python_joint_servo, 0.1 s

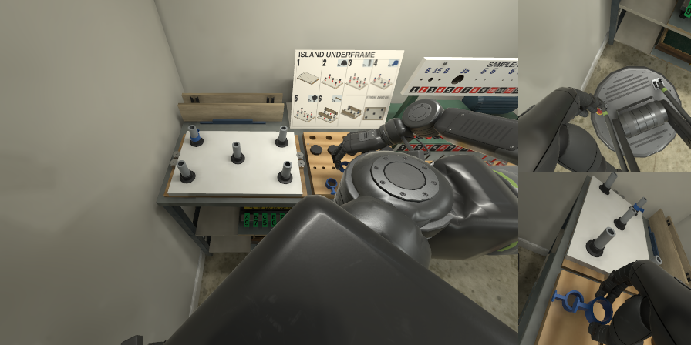R joints 83 141 -106 118 123 -50 -71, 103 -512 937, 0 -1 -100, 88 47 0, 29, tips 15 22 124, 24 67 126, 6 66 125, -10 41 58, -21 40 53. L joints -34 10 -4 139 22 -102 28, 100 145 789, -61 -35 -71, -75 -2 66, 96, tips 15 12 123, 21 -106 124, 4 -106 125, -13 -107 122, -28 -104 102. Torso joints 336. Base. Head -46 54. Camera 43 -55 1418, 40 -42 -81, -72 -69 1
right.servo_j([1.452, 2.467, -1.852, 2.060, 2.140, -0.876, -1.242])
right.gripper.move(0.029)
right.move_thumb(0.015, 0.022, 0.124)
right.move_index(0.024, 0.067, 0.126)
right.move_middle(0.006, 0.066, 0.125)
right.move_ring(-0.010, 0.041, 0.058)
right.move_little(-0.021, 0.040, 0.053)
left.servo_j([-0.596, 0.176, -0.069, 2.432, 0.388, -1.782, 0.495])
left.gripper.move(0.096)
left.move_thumb(0.015, 0.012, 0.123)
left.move_index(0.021, -0.106, 0.124)
left.move_middle(0.004, -0.106, 0.125)
left.move_ring(-0.013, -0.107, 0.122)
left.move_little(-0.028, -0.104, 0.102)
torso.move(0.336)
base.move(0.000, 0.000, 0.000)
head.move(-0.803, 0.942)

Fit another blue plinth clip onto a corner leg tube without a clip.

right.servo_j([1.362, 2.350, -1.792, 2.212, 2.037, -0.705, -0.978])
right.gripper.move(0.014)
right.move_thumb(0.017, 0.041, 0.119)
right.move_index(0.022, 0.056, 0.123)
right.move_middle(0.006, 0.059, 0.122)
right.move_ring(-0.010, 0.041, 0.056)
right.move_little(-0.021, 0.041, 0.051)
head.move(-0.801, 0.939)
